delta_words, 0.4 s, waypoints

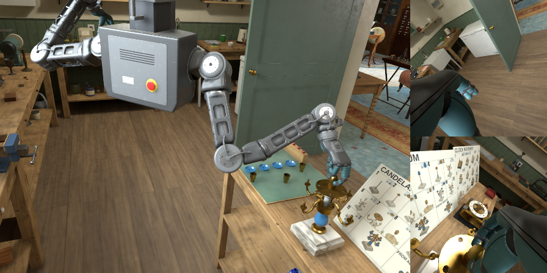R 479 580 864, 0 100 1, 37 1 -93, 20, tips 15 30 124, 24 65 125, 6 65 125, -10 43 56. L -498 289 1667, 0 100 0, -43 0 -90, 96, tips 15 12 123, 21 -106 124, 4 -106 125, -13 -107 122. Base. Camera 861, 3 46 89, 100 -6 0

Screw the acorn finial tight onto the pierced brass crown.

R left 1 near 2 ccw 32 open 7t500497500i500504500m500503500r500499500 L right 0
